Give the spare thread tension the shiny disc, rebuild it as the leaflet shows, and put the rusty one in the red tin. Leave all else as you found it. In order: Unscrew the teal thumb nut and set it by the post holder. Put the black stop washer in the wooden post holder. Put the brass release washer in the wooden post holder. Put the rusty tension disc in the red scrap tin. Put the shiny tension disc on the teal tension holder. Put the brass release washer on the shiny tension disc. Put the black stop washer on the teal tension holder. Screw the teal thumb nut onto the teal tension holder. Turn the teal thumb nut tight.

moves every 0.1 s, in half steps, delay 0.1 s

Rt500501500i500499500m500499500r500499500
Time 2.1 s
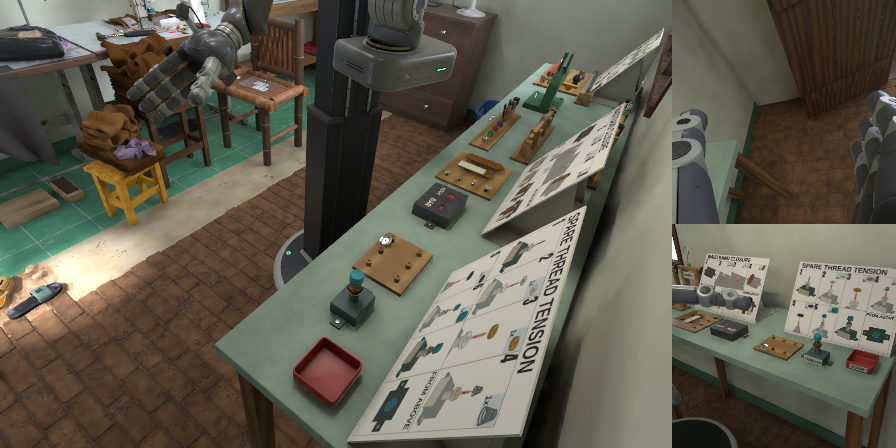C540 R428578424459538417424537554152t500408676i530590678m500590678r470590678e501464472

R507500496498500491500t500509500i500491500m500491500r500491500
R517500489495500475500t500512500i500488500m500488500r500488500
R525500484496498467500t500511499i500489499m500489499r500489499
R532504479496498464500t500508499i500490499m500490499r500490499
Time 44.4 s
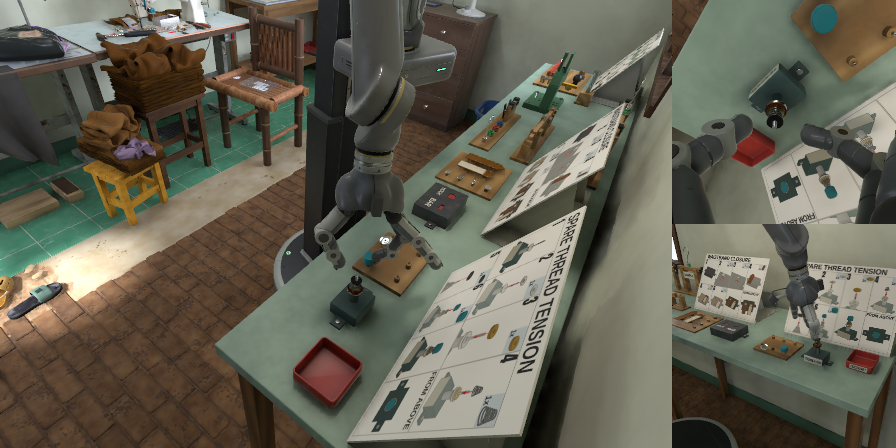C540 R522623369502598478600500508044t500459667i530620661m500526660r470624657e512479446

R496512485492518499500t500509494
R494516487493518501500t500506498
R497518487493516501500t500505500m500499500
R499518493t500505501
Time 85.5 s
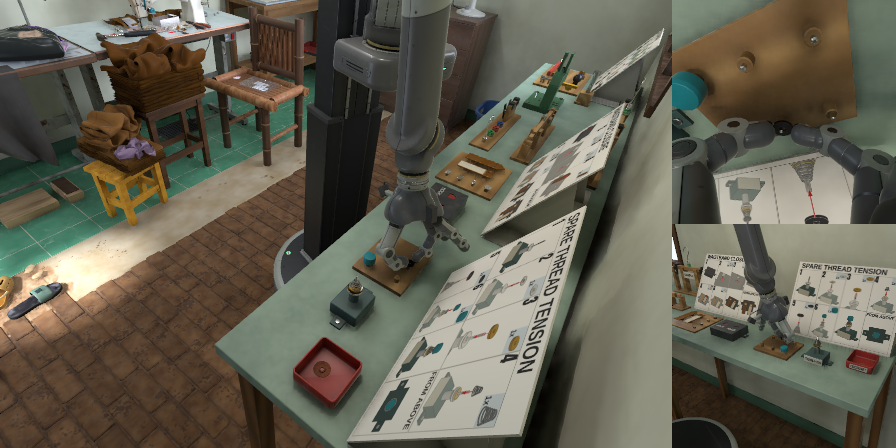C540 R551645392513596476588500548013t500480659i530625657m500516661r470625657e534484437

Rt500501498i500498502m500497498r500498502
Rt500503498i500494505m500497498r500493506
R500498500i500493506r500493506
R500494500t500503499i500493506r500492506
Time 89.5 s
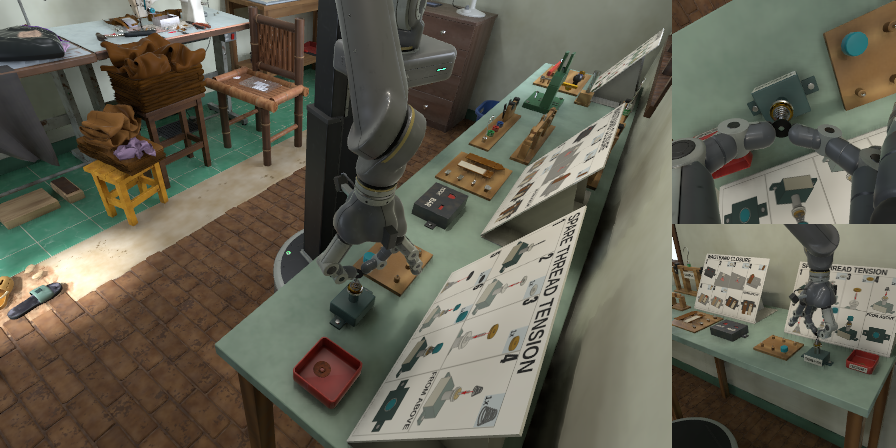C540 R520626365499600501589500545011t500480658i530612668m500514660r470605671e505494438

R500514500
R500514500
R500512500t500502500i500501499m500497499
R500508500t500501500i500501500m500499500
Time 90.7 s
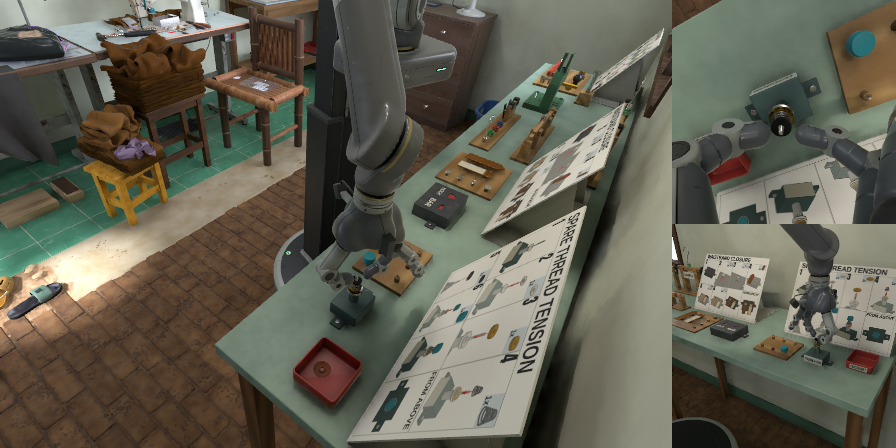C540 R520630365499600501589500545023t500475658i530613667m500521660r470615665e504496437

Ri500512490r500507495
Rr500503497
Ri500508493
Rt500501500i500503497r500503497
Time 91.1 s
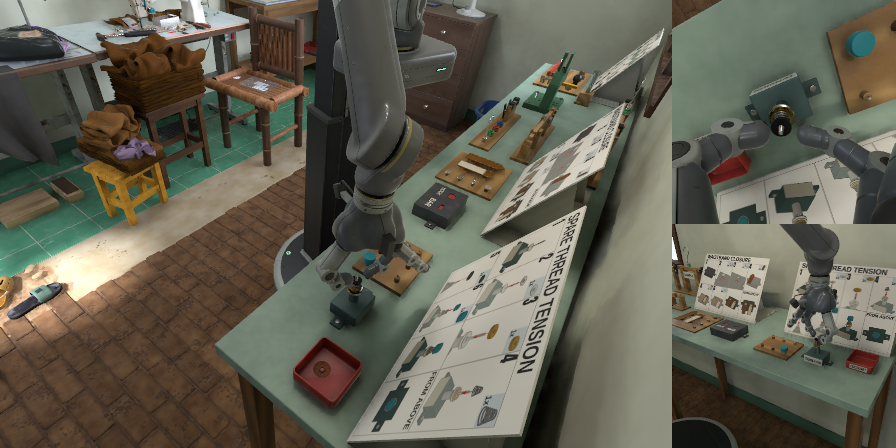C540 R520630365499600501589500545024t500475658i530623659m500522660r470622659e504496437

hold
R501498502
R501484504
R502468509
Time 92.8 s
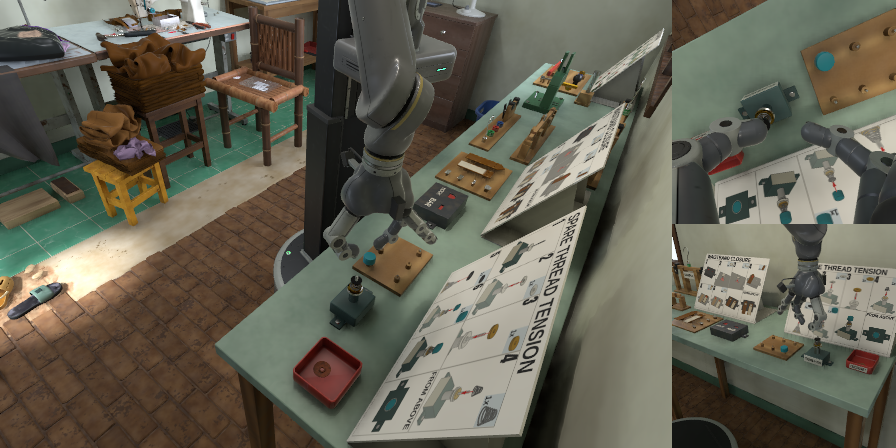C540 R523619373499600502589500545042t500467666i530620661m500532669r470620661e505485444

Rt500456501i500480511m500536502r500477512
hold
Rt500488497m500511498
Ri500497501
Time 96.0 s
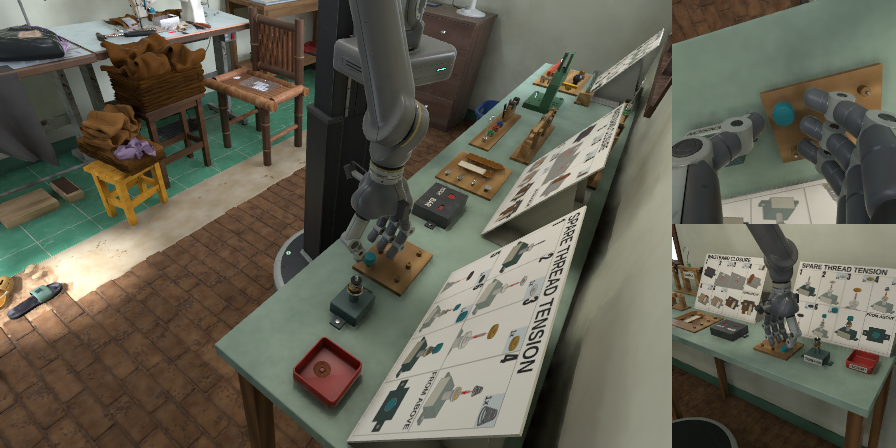C540 R529635392500600500581500559036t500468676i530527678m500527678r470527678e505486444

Ri500501500m500501500r500501500
Ri500501500
R500500500
R500502500
R500512500
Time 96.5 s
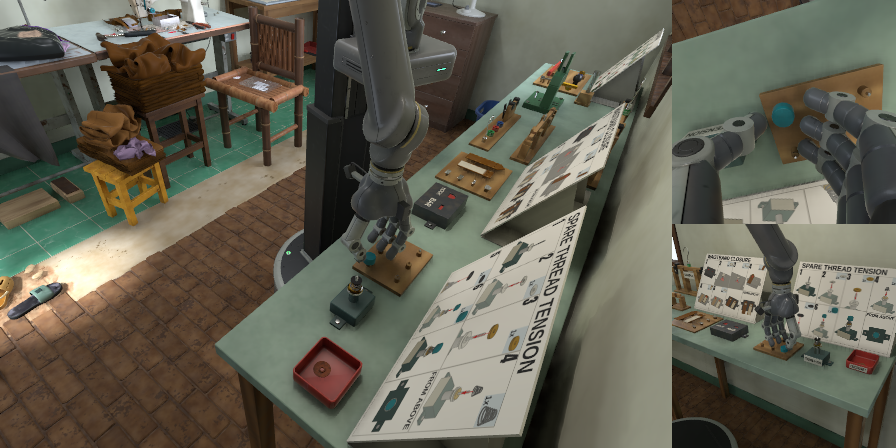C540 R529636392500600500581500559034t500470676i530528678m500527678r470528678e505486443

R500522500
R500524500
R500520500
R500512500
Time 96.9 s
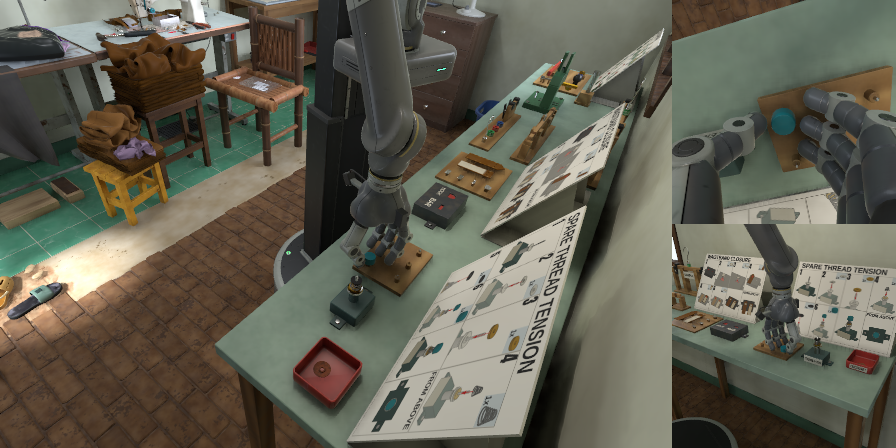C540 R529640392500600501581500558034t500470676i530528678m500527678r470528678e506488441

hold
hold
Rt500504500i500496500m500496500r500496500
Rt500505500i500495500m500495500
Rt500505500i500495500m500495500r500495500
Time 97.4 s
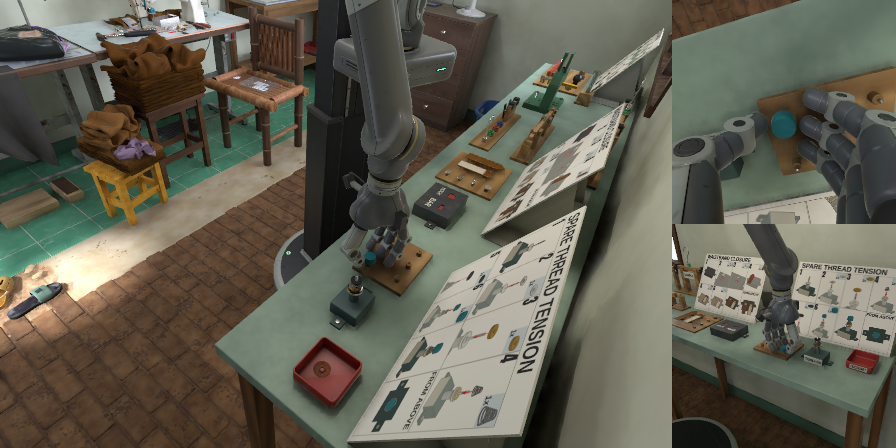C540 R529641392500600500581500559031t500472676i530526678m500526678r470526678e506489440

Rt500505500i500495500m500495500r500495500
Rt500505500i500495500m500495500
Rt500501500i500499500m500499500r500501500
Rt500503499m500498499r500500499
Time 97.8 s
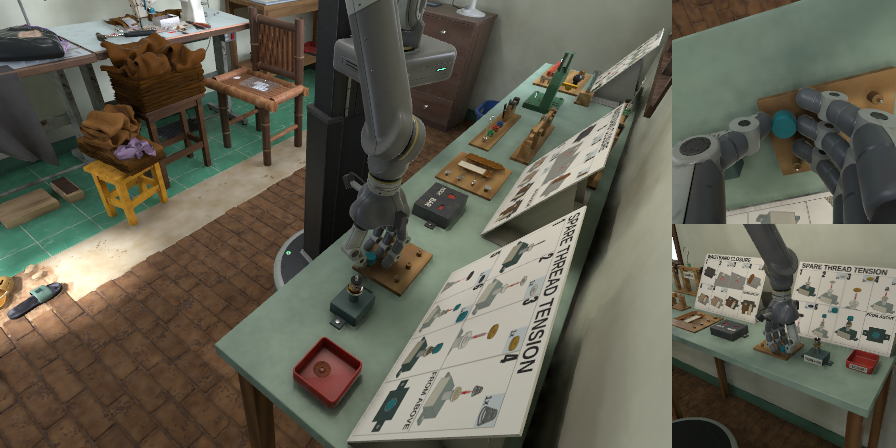C540 R529641392500600500581500559023t500476676i530520678m500522679r470521678e506489440

Rt500506497i500499499m500496498r500499499
Rt500507497m500495498r500497499
R500494500t500507498i500497499m500493498r500497500
R501488502
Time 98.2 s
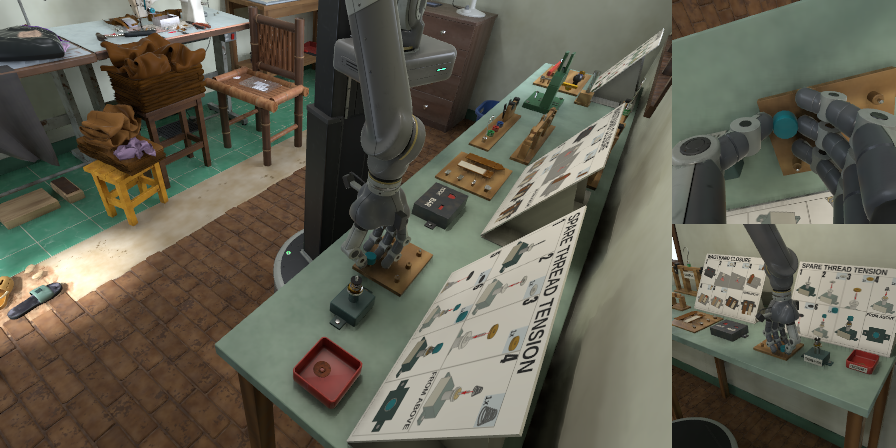C540 R529641392500600500581500559022t500478675i530519677m500523678r470520677e506489440

R501484502
R500480500500498500500m500492498r500499500
R498472494i500499500
R495466488r500499500
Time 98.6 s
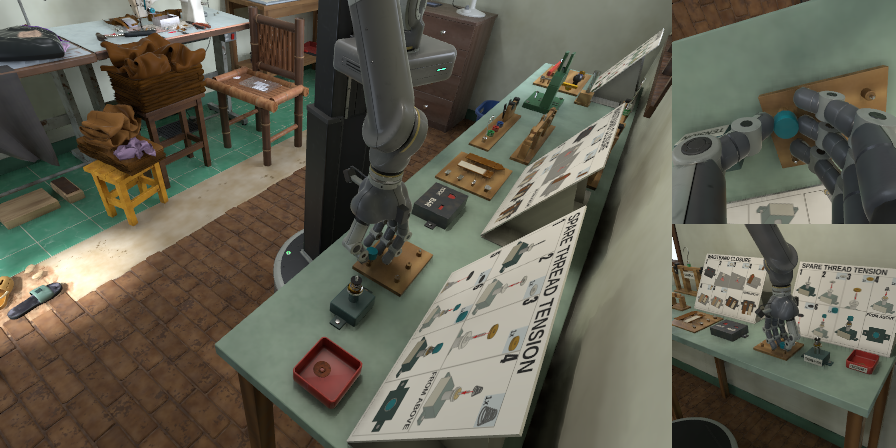C540 R529637392500600500581500559022t500478675i530518677m500523679r470518677e506487442

R491458474500498500500
R486454459500496500500
R482456445500496500500
R477460433500496500500
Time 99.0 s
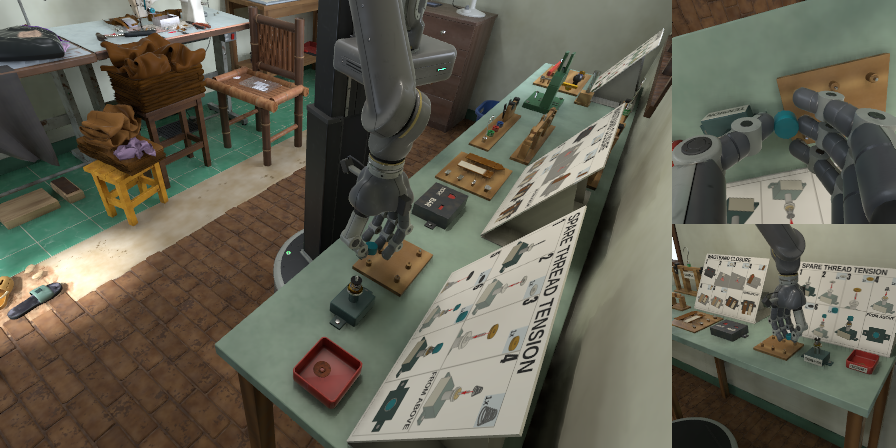C540 R527628385500600500579500561022t500478675i530517677m500524679r470518677e504484446

R477466430500494500500i500499500m500490497
R479476434
R482488445500496500500
R485498455
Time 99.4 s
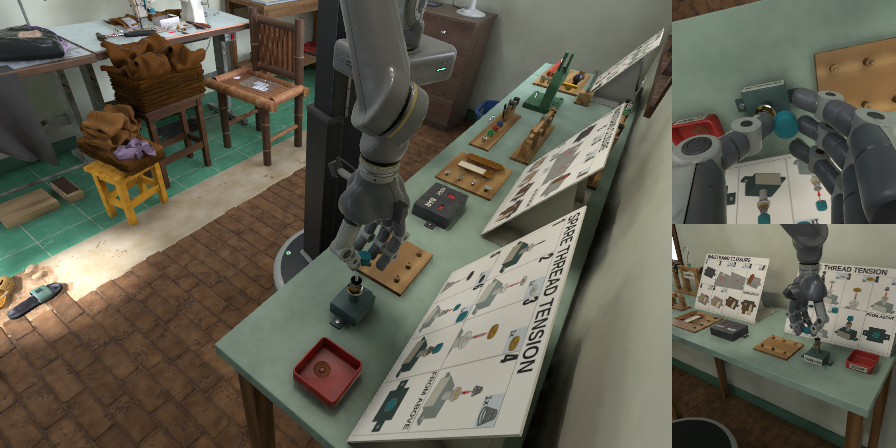C540 R522621370500600500577500563022t500478675i530516677m500523679r470517677e502488444

R490506469
R494510484
R498508494
hold
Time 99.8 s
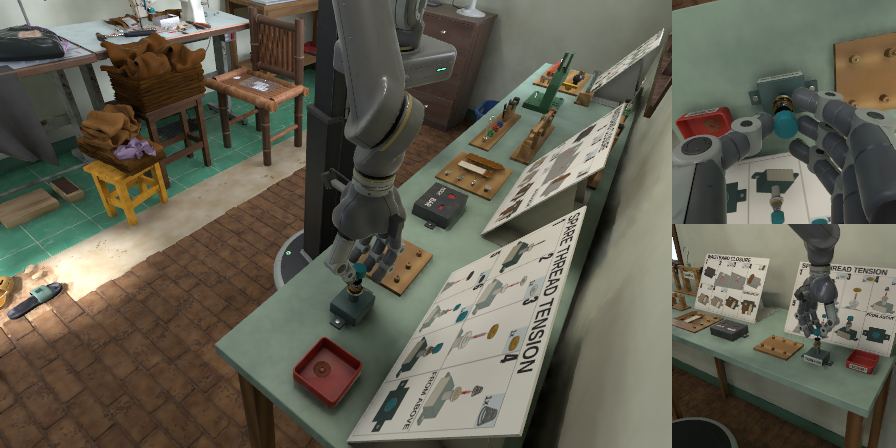C540 R520622364500600501577499564022t500478675i530516677m500523679r470517677e502492440

hold
hold
R498502501
R498504501
R498508501
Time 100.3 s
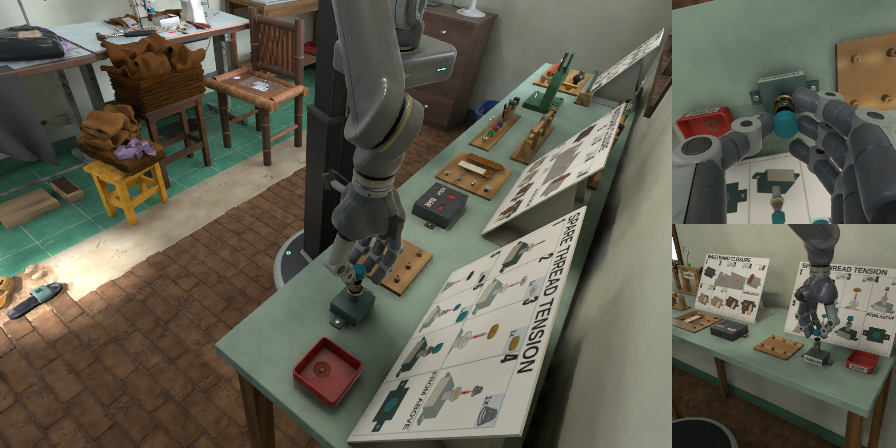C540 R520623364500600500577500564022t500478675i530516677m500523679r470517677e502493440

R500510500
R502510499
R500510500
hold
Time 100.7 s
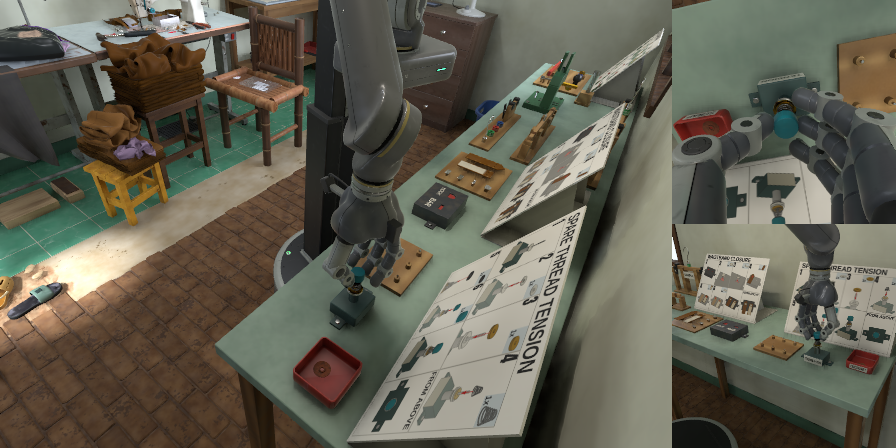C540 R520625364500600500577500564022t500478675i530516677m500523679r470517677e502494439

hold
hold
R500502500500544500500
R500502500500588500500e519492497
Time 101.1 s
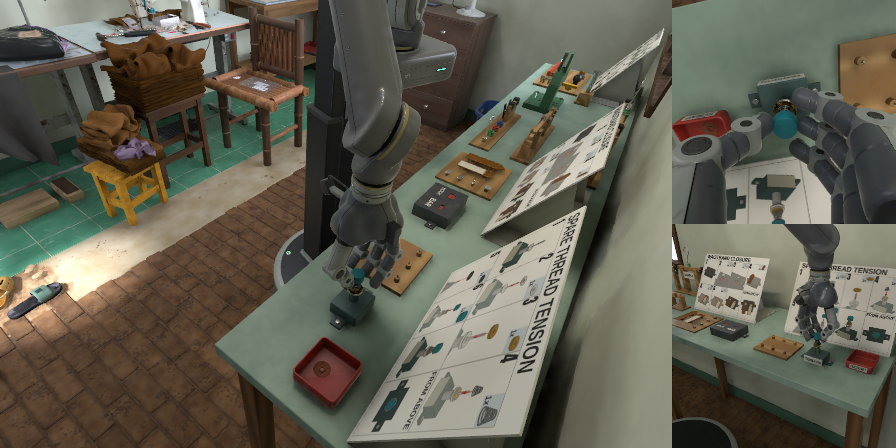C540 R519625364500600500577500564022t500478676i530516677m500523678r470517677e502494439

R501500502498600501500
R500500500498602501500
R502500499500604500500
R502500499500606500500
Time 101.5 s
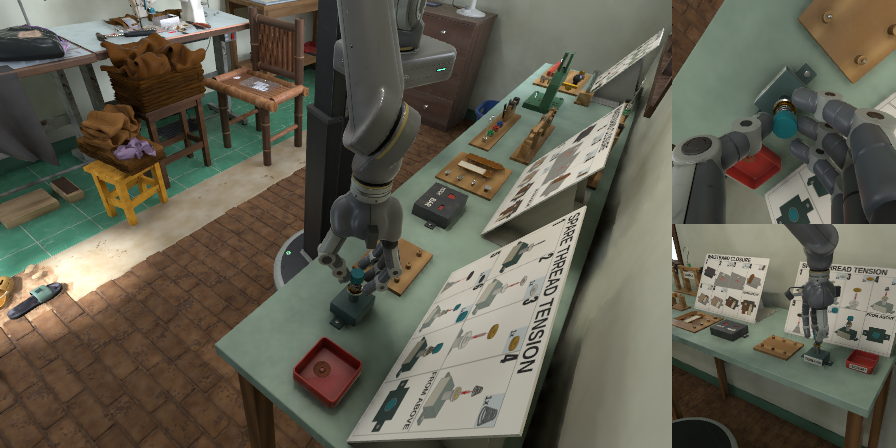C540 R519626364500600500600500497022t500478676i530516677m500523678r470517677e507492438

R502500499500606500500
R502500499500608500500e529492494
R502502499500608500500
R500502500500606500500
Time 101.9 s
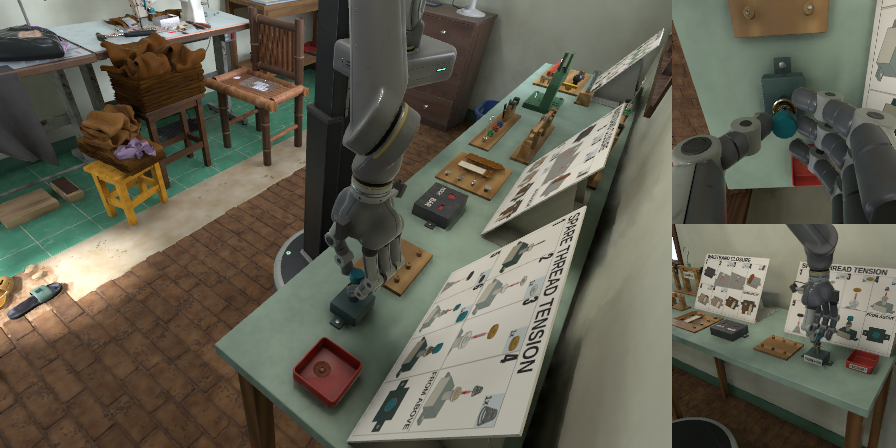C540 R520626364500600500565500424022t500477676i530516677m500522678r470517677e515489437

R500500500500608500500
R502500499500608500500
R502500499500606500500
R500502500501606502500
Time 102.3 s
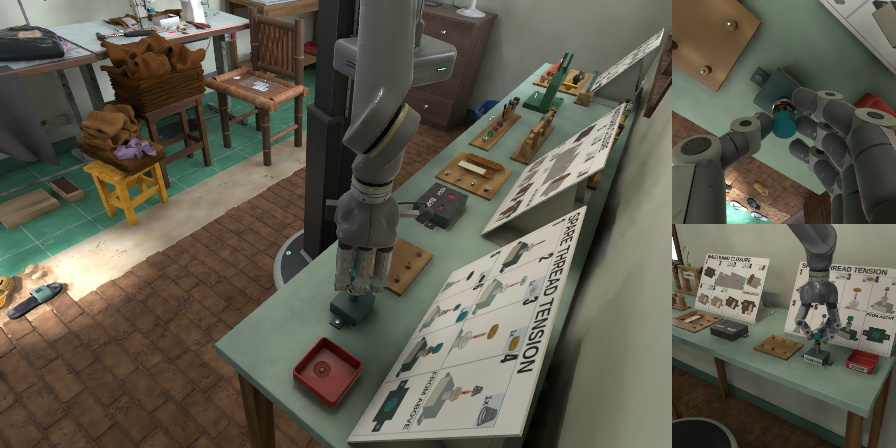C540 R520626364500600500488500401022t500477676i530516677m500522678r470517677e523488436

R500502500501608502500
R500500500500608500500
R500500500500608500500e534502497
R500502500500606500500
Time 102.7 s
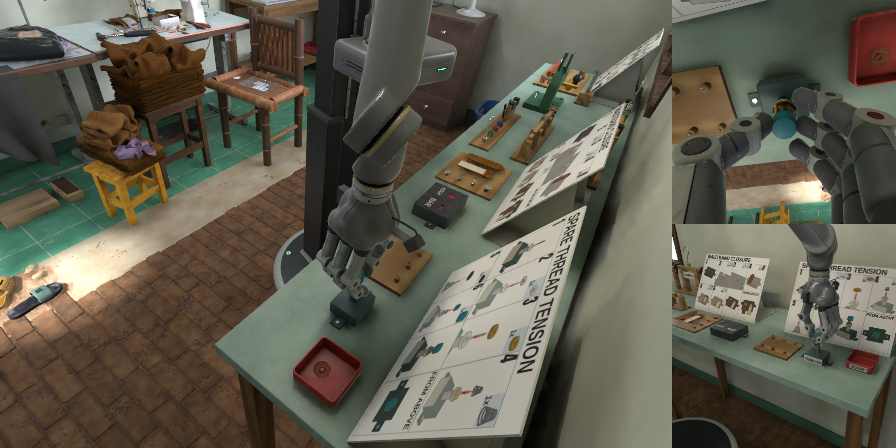C540 R520626364500600500419500442022t500477676i530516677m500522678r470517677e533487434

R500502500500606500500
R500500500500606500500
R500500500500608500500
R501502502500608500500
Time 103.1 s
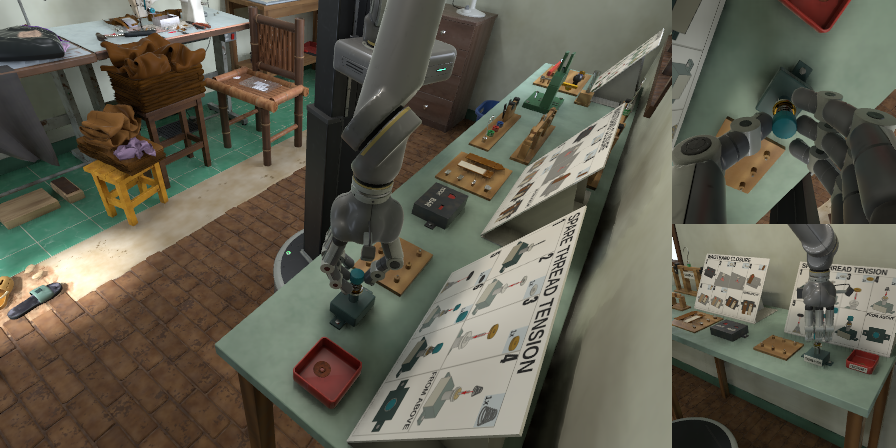C540 R520626364500600500402500521022t500477676i530516677m500522678r470517677e541489433

R501500502501606502500
R501500502501606502500e543514495
R501502502500608500500
R501502502500608500500
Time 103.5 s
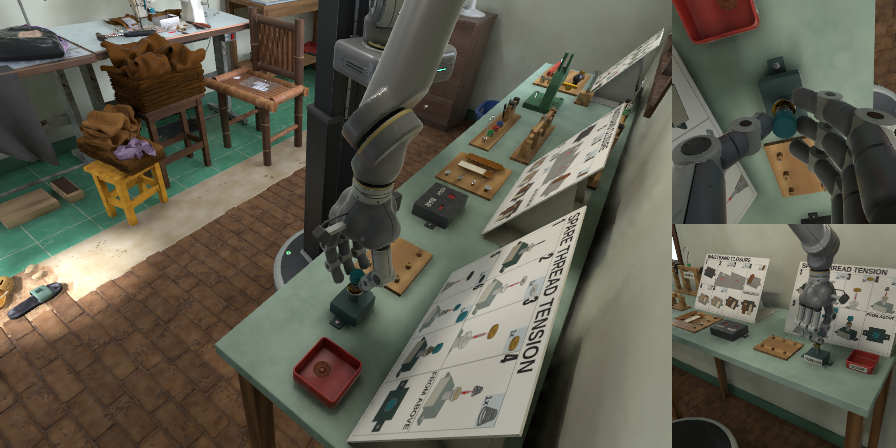C540 R520626364500600500449500586022t500477676i530516677m500522678r470517677e551491432

R501500502500606500500
R501500502500604500500m500494498
R501502502500572500500t500503499m500497499
Rt500499500m500501500
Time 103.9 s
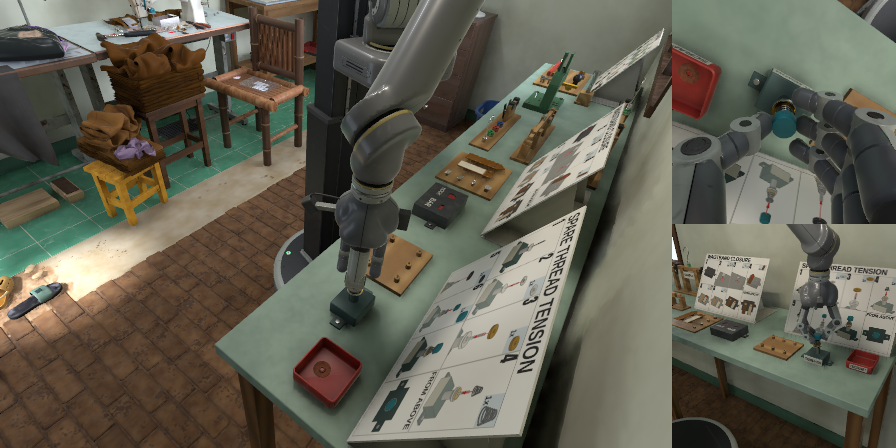C540 R520626364500600500519500598022t500477676i530516677m500522678r470517677e561496431

R501500502500468500500t500498500i500502500m500502500r500502500
R501500502500420500500t500497500i500504500m500503500r500504500e463478503
R500500500500396500500t500496500i500505500m500504500r500505500
R500500500500392500500m500503500
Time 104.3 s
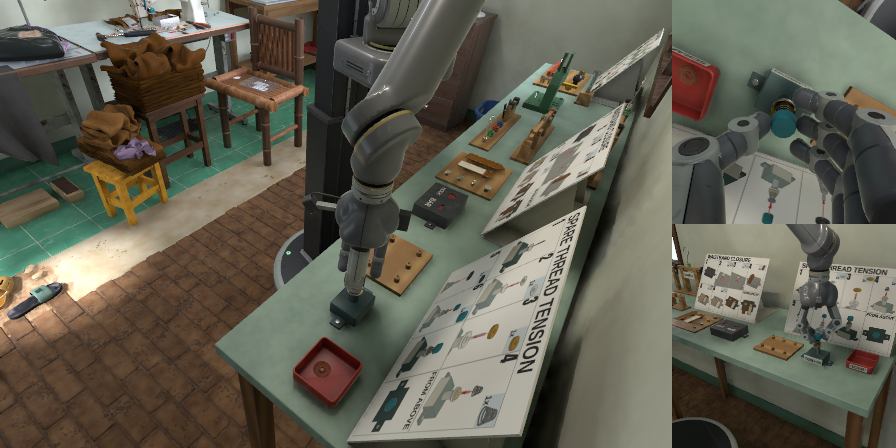C540 R520626365500600500512500599026t500474676i530518677m500524678r470519677e559495431

R500500500500392500500t500498500i500505501r500504501
R500498500500392500500i500505501r500503501
R498498501500394500500r500503501e450482506
R500500500500394500500
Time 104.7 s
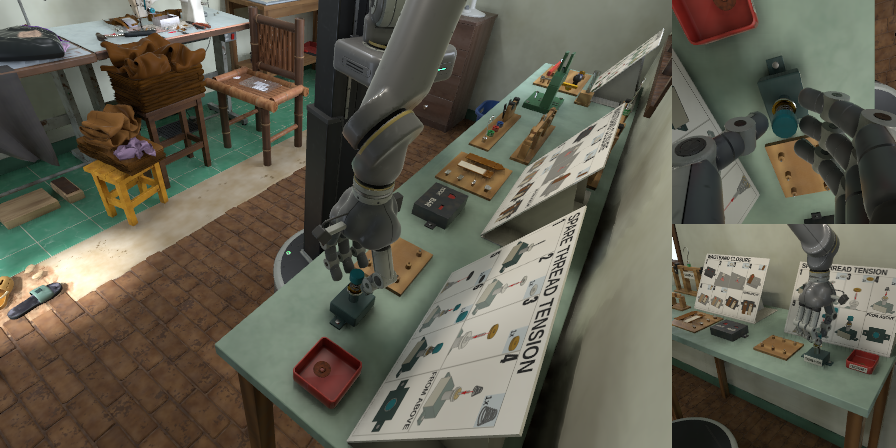C540 R520626365500600500434500575032t500471676i530523678m500527678r470524678e550491432

R500500500499392498500
R500500500499392498500i500501500r500501500
R500498500500394500500m500499500
R500498500500394500500
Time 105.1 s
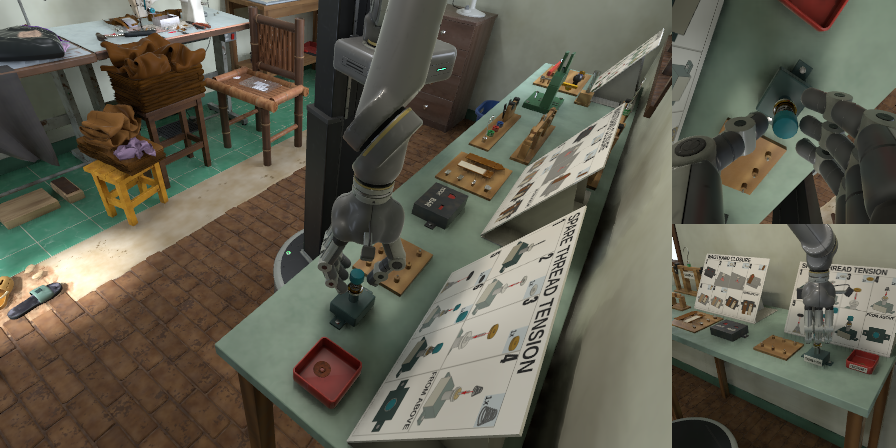C540 R520626365500600500400500502032t500471676i530525678m500527678r470525678e539488433

R500500500500394500500
R498500501502394499500
R500500500502394499500
R500500500500394500500e454502508
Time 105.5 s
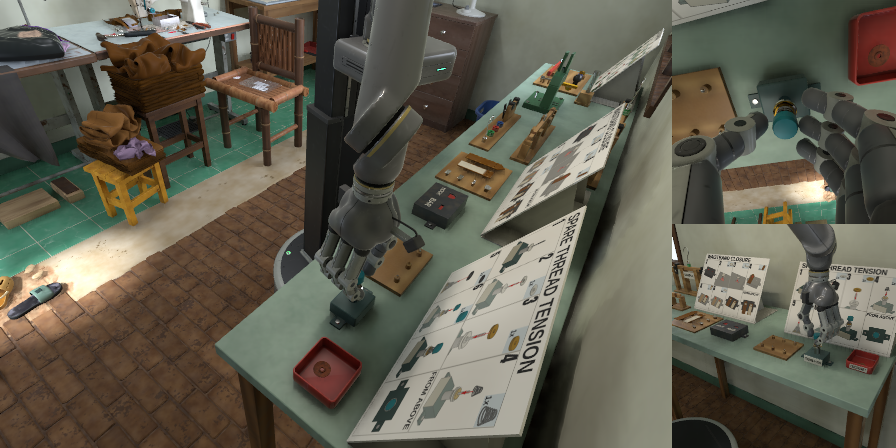C540 R520626365500600500431500428031t500471676i530526678m500526678r470526678e530487434

R501500502500392500500
R500500500500392500500
R500500500500394500500
R500500500500394500500
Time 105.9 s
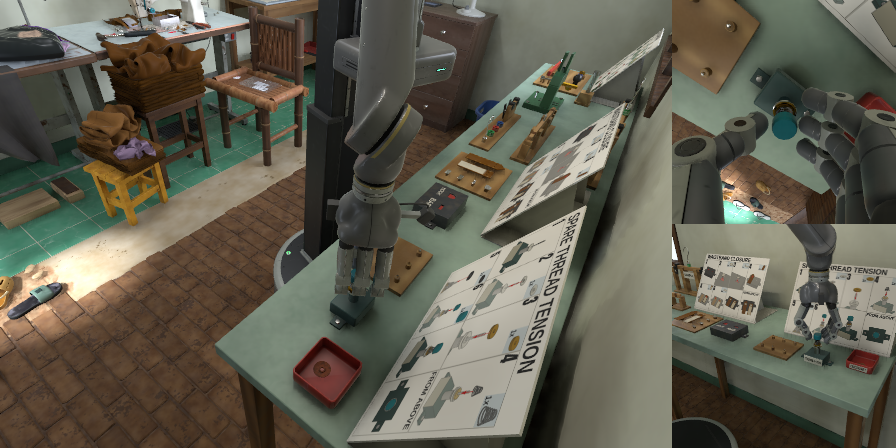C540 R520626365500600500507500400031t500471676i530526678m500526678r470526678e521488436

R500500500502394499500
R500500500502394499500
R500500500500392500500
R500500500500392500500
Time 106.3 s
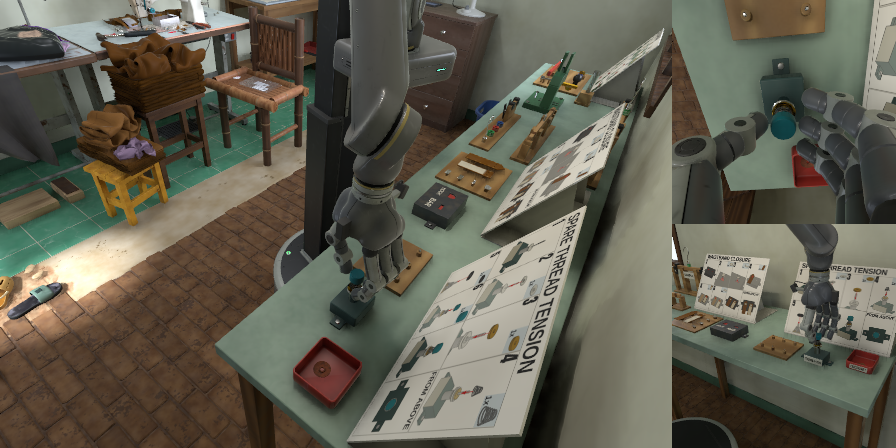C540 R520626364500600500578500438031t500471676i530526678m500526678r470526678e513490437

R500500500500394500500
R500500500500394500500e463514505
R501500502500394500500
R498500501500398500500t500502500i500499500m500498500r500498500
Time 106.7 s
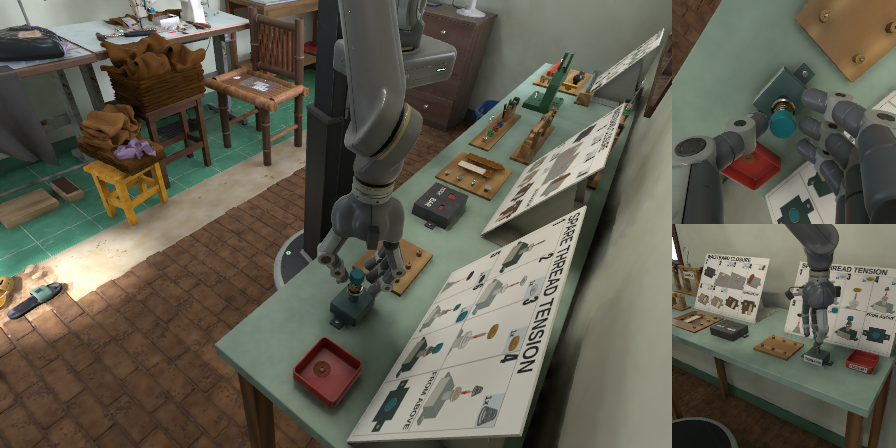C540 R520626364500600500599500516031t500471676i530526678m500526678r470526678e506492438

R500500500500428500500t500506500i500495500m500495500r500495500
R500502500500470500500m500495500r500495500
R502500499500492500500t500506500i500495500m500495500r500495500
R501500502t500502500i500501500m500499500r500499500
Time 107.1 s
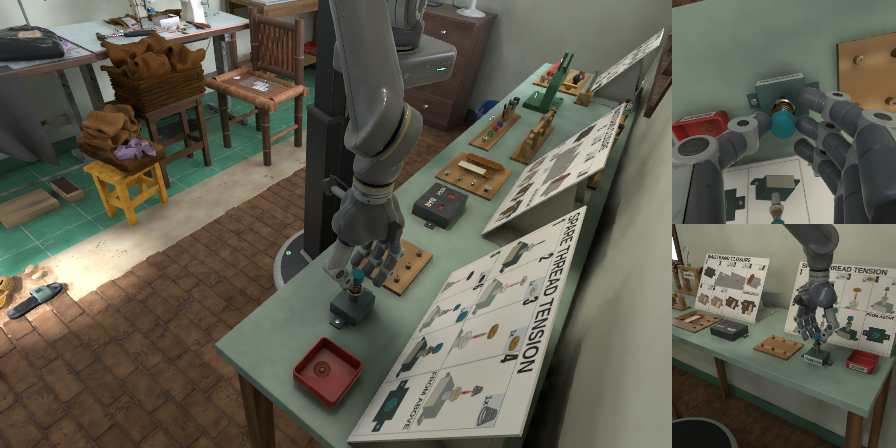C540 R520626365500600500577500564024t500475676i530522678m500522678r470522678e502494439

Rt500504499i500500499m500498499r500499500
Rt500507497i500499499m500496498r500498499
R500500500500502500500t500508496i500497499
R501500502500532500500t500508497
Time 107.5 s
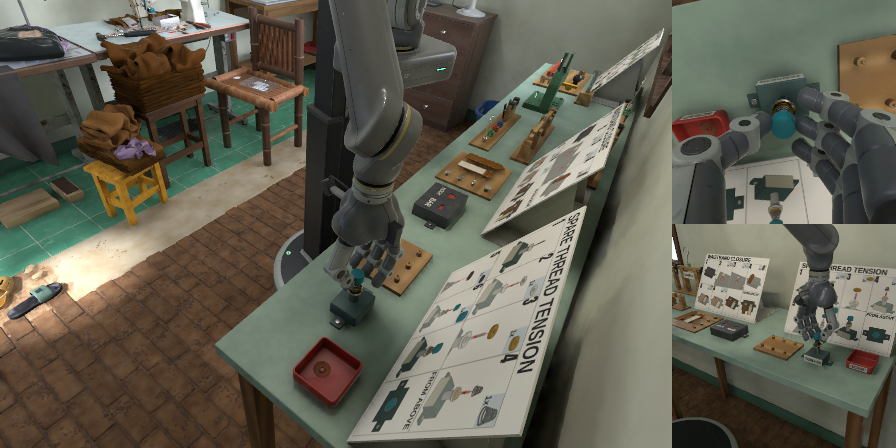C540 R520626365500600500576500565023t500476676i530521677m500522678r470520678e502494439

R501500502500574500500i500497500m500494499r500498500
R504500502500598500500t500507498
R503498500500604500500
R503498500500606500500m500494498r500499499e526490496
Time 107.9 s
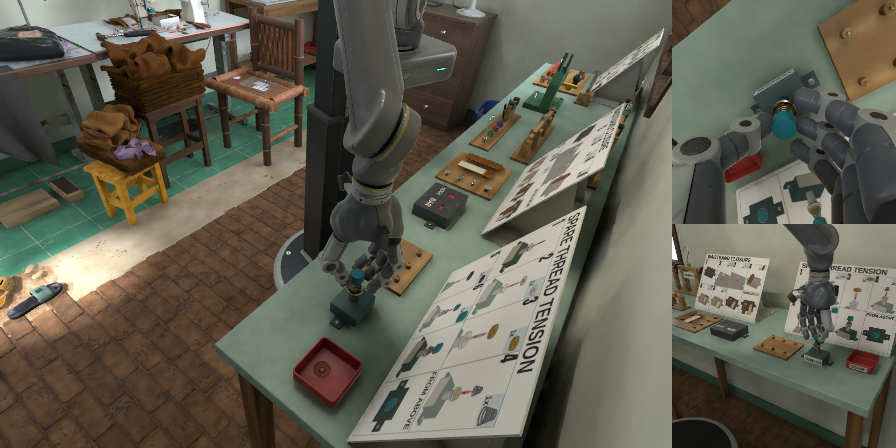C540 R520626364500600500597500523022t500477676i530518677m500522678r470518677e505493438

R503500500500608500500
R501500502500608500500t500508498
R503498500500608500500
R503500500500608500500m500493498
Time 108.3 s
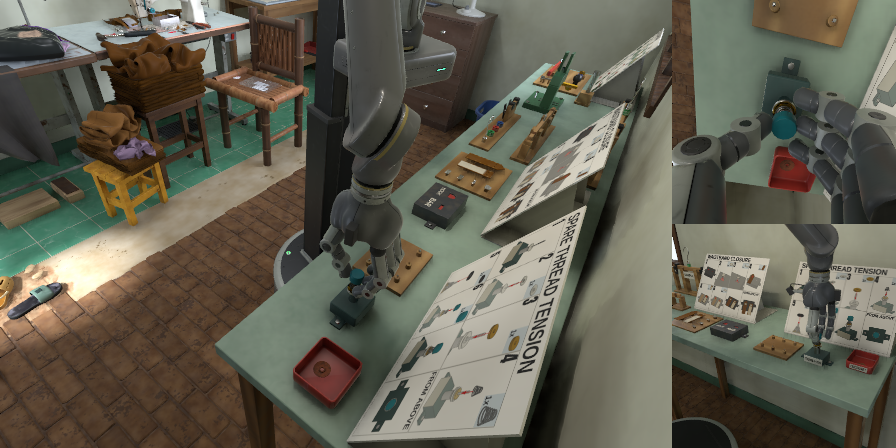C540 R520626365500600500583500445022t500477676i530518677m500522678r470517677e512490437

R503500500500606500500
R503498500500606500500
R502500499500608500500
R502500499500608500500
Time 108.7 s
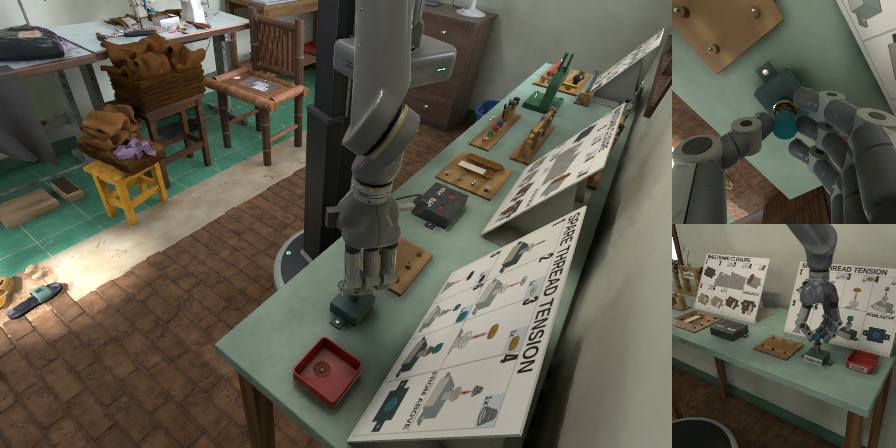C540 R520626365501600500515500401021t500478676i530518677m500522678r470517677e520488436

R502500499501606502500e537496495
R502500499501606502500
R500500500500608500500
R500500500498608501500
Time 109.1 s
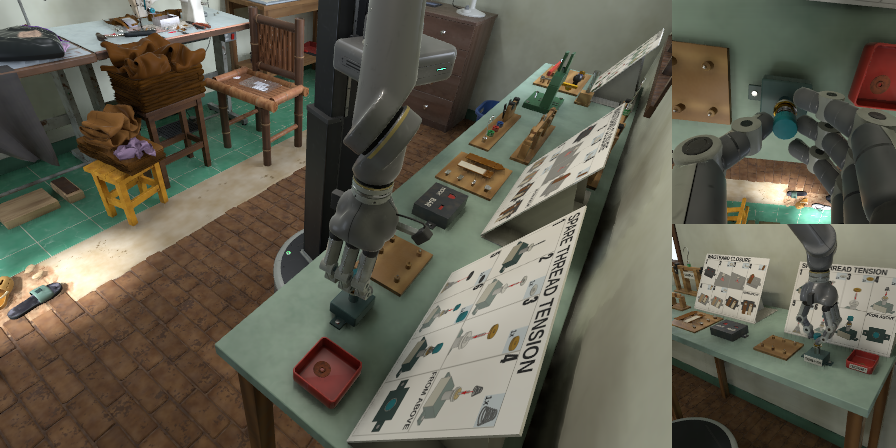C540 R520626365500600500437500422021t500478676i530518677m500522678r470517677e529488434

R500500500500606500500
R500500500500606500500
R500500500500606500500
R500500500501608502500e539508496
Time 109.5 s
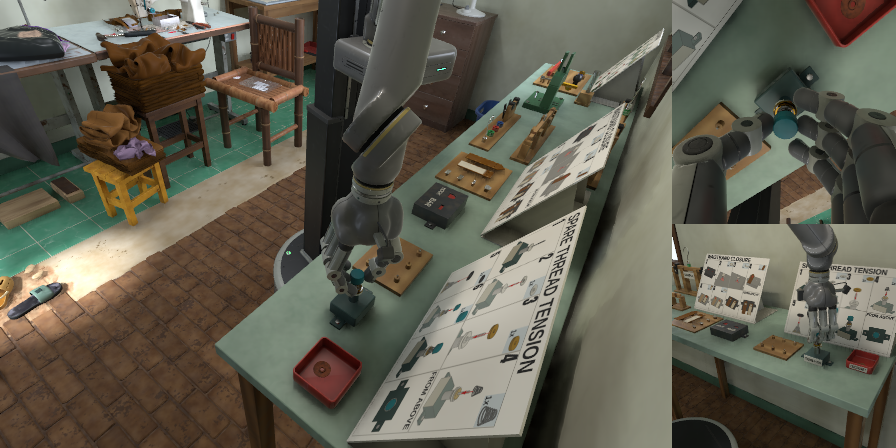C540 R520626364500600500400500494021t500478676i530518677m500523678r470517677e538488433

R500500500501608502500
R500500503500608500500
R500500503500606500500
R500500503500606500500
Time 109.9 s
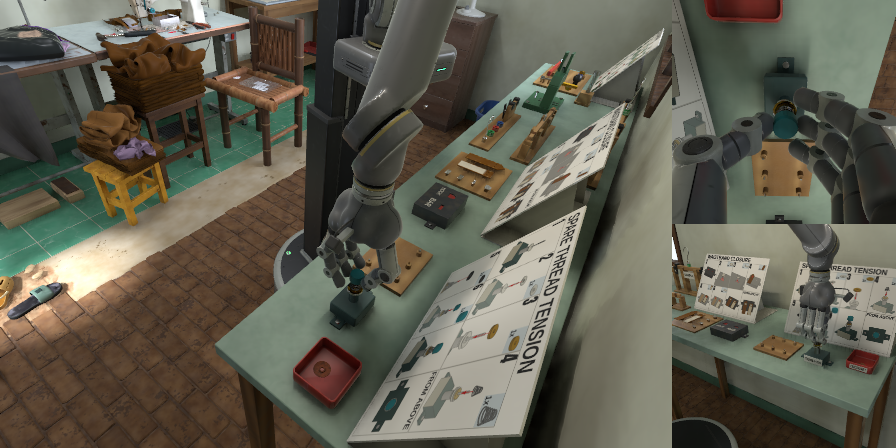C540 R520626364500600500429500570021t500478676i530518677m500523678r470517677e547490432

R500500503500608500500
R501500504500606500500
R503500503501606502500
R503500503501584502500t500503499m500496499e534518497
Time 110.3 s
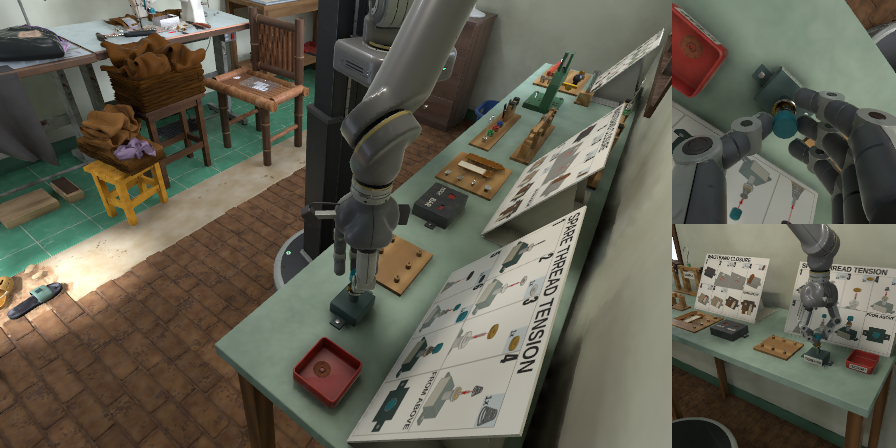C540 R520626364500600500503500600022t500478676i530518677m500522678r470517677e558494431

R503500503500542500500t500501500m500501500
R501500502500486500500t500499500i500502500m500502500r500502500
R501500502500432500500t500498500i500503500m500503500r500503500
R501502502500400500500t500497499i500505500m500504500r500505500
